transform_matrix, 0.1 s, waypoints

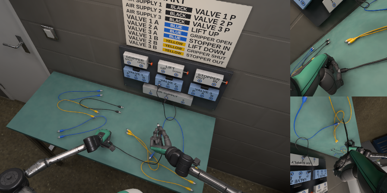R 524 37 265, 89 46 2, -26 53 -81, 4, tips 14 37 125, 25 55 126, 6 56 126, -10 43 57, -22 42 52. L 489 328 -4, 0 0 -100, -100 -7 0, 0, tips 18 -35 106, 19 -56 107, 7 -44 69, -10 -40 61, -21 -40 55. Base. Camera 102 -47 1104, 56 20 -80, 33 -94 -1
right matrix: 0.383 -0.261 0.886 0.524 -0.713 0.526 0.463 0.037 -0.587 -0.809 0.016 0.265; gripper: 0.004; thumb: 0.014 0.037 0.125; index: 0.025 0.055 0.126; middle: 0.006 0.056 0.126; ring: -0.010 0.043 0.057; little: -0.022 0.042 0.052
left matrix: 0.068 -0.998 0.003 0.489 -0.998 -0.068 0.005 0.328 -0.005 -0.003 -1.000 -0.004; gripper: 0.000; thumb: 0.018 -0.035 0.106; index: 0.019 -0.056 0.107; middle: 0.007 -0.044 0.069; ring: -0.010 -0.040 0.061; little: -0.021 -0.040 0.055
base: 0.000 0.000 0.000

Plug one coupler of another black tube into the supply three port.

right matrix: 0.380 -0.258 0.888 0.527 -0.714 0.529 0.459 0.059 -0.588 -0.809 0.017 0.255; gripper: 0.000; thumb: 0.015 0.047 0.122; index: 0.023 0.049 0.123; middle: 0.006 0.050 0.123; ring: -0.010 0.042 0.056; little: -0.021 0.041 0.051
left matrix: 0.068 -0.998 0.002 0.489 -0.998 -0.068 0.005 0.329 -0.005 -0.003 -1.000 -0.001; thumb: 0.018 -0.034 0.105; index: 0.019 -0.057 0.106; middle: 0.007 -0.044 0.071; ring: -0.010 -0.040 0.063; little: -0.021 -0.040 0.056
base: 0.001 0.001 0.000
